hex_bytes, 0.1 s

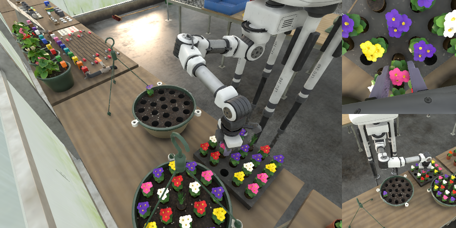R 179 619 385, 1 100 1, 14 1 -99, 33. Base. Camera 1557, -4 73 68, 100 5 0

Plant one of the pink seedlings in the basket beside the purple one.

7F17FC713800800800B5F800800800
